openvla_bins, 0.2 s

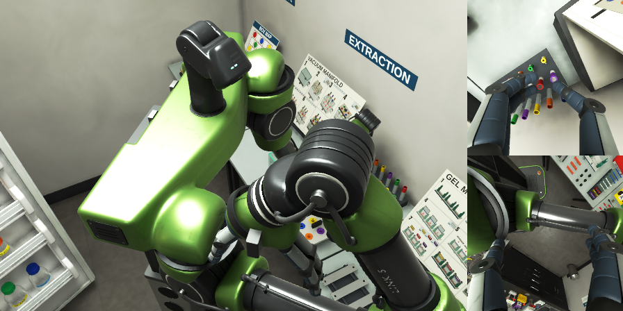R 43 157 562, 7 70 71, 95 17 -26, 126, tips 0 -75 146, 12 74 147, -12 74 147. L 509 -9 1643, 6 72 69, 21 -69 69, 23, tips 0 21 145, 12 -20 147, -12 -19 146. Base. Camera 2148, -7 -70 -71

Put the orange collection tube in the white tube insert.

128 128 128 128 128 128 255 128 128 128 128 128 128 128 128 128 163 130 131 128 128 128 47 128 128 128 128 128 128 128 128 128 128 128 128
